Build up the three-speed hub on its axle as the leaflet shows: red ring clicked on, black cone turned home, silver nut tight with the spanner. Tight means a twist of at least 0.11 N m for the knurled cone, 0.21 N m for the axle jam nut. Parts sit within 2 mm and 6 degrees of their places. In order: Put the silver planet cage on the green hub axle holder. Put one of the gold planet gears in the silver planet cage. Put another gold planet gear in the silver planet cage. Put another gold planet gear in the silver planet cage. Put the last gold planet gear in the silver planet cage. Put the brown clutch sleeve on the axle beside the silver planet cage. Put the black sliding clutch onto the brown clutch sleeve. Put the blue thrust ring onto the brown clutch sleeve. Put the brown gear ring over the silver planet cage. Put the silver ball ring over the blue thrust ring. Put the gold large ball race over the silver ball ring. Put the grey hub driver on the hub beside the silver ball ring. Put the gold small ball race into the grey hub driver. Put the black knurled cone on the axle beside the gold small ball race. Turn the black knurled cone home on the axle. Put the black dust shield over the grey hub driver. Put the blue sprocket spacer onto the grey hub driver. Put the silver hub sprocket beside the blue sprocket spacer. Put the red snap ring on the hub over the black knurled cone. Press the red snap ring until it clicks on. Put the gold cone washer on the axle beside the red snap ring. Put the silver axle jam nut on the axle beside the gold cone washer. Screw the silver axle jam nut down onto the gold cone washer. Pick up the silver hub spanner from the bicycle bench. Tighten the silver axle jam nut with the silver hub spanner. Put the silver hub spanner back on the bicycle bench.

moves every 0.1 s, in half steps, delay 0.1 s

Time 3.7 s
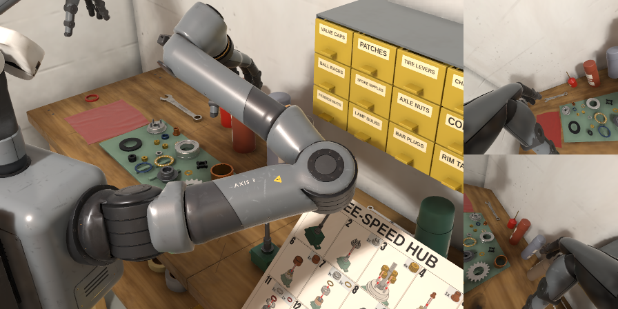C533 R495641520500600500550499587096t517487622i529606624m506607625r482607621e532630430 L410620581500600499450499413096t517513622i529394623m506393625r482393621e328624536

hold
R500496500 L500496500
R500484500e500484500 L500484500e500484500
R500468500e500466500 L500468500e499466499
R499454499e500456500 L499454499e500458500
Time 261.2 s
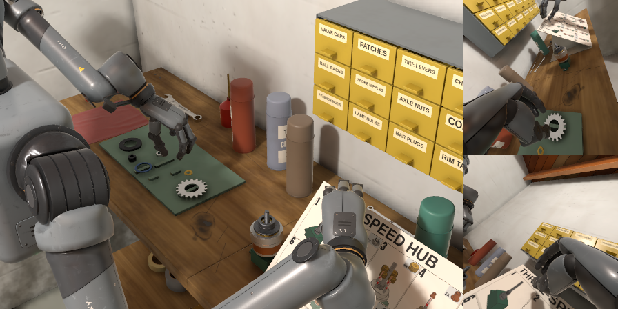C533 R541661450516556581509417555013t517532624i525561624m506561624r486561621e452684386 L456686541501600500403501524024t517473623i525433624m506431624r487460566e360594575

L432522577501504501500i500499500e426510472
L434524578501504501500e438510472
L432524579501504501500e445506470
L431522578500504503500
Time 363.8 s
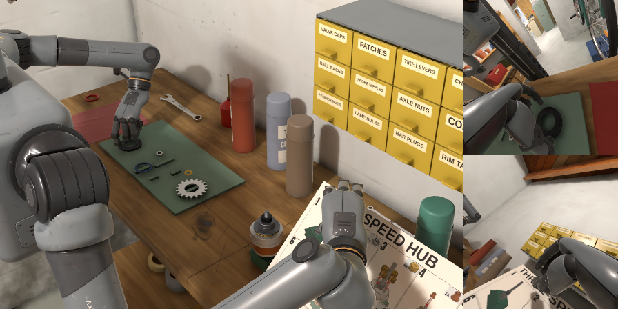C533 R541661450516556581509417556013t517532624i525561624m506561624r486561621e452684386 L421710598500600501535499594042t517493619i527413621m506456575r487460567e363633577

hold
hold
L500490500
L500482500
L500482500
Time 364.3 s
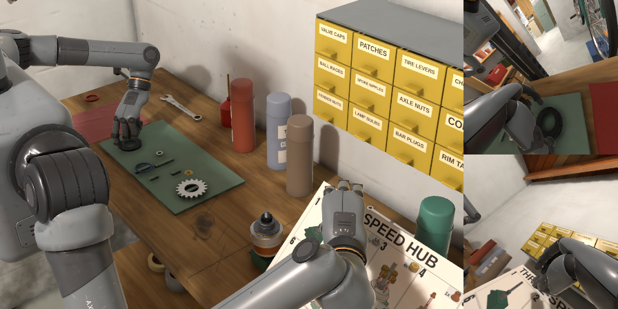C533 R541661450516556581509417556013t517532624i525561624m506561624r486561621e452684386 L421709598500600501535499594043t517494620i527413621m506456575r487460567e363632577

L499488499
L499492499
hold
hold
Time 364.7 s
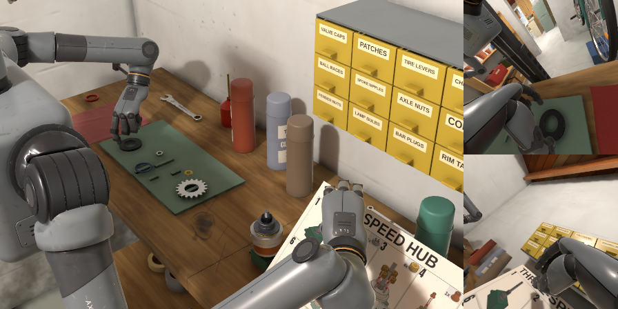C533 R541661450516556581509417556013t517532624i525561624m506561624r486561621e452684386 L421706598500600501535499594043t517494620i527413621m506456575r487460567e362631577

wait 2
L500516500
L501530501
L501530501
L501524501
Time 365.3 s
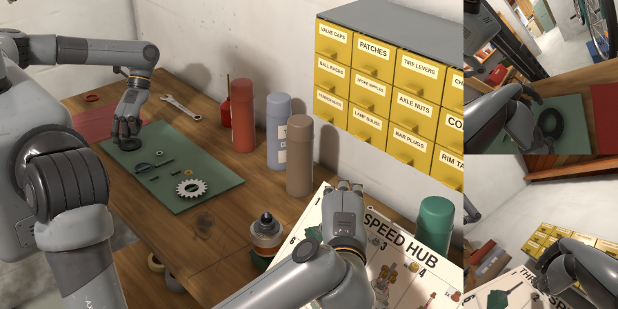C533 R541661450516556581509417555013t517532624i525561624m506561624r486561621e452684386 L421710598500600500535500594043t517494620i527413621m506456575r487460567e363633577

L500518500
L500512500
L500506500
hold
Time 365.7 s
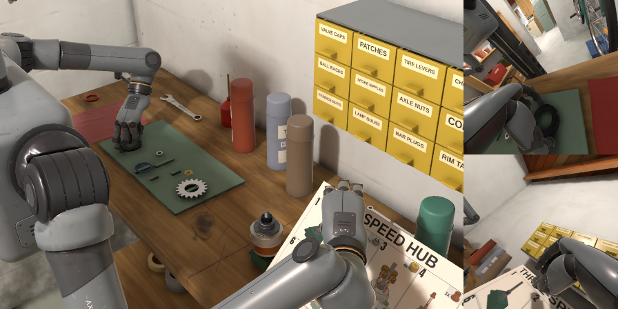C533 R541661450516556581509417556013t517532624i525561624m506561624r486561621e452684386 L421714598500600500535500594043t517494620i527413621m506456575r487460567e364635577

hold
L500510500
L500514500t500498497i500502496
Lt500495493i500505493
hold
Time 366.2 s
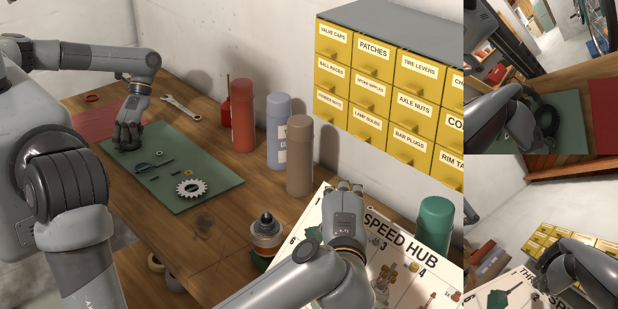C533 R541661450516556581509417555013t517532624i525561624m506561624r486561621e452684386 L421714598500600500535500594044t517495620i527413620m506456575r487460567e364635577

Lt500494493i500502498
Lt500498501i500503501
Lt500496502i499506501m500500498r500500498
Lm500500497r500500497
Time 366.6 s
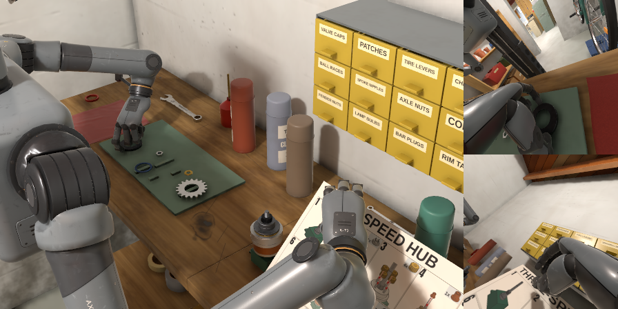C533 R541662450516556581509417556013t517532624i525561624m506561624r486561621e452684386 L421715598500600501535499594037t517490612i527417615m506456575r487460567e364636576

Lt501494499i500506497
Lm500500497r500500497
Lm500500497
hold
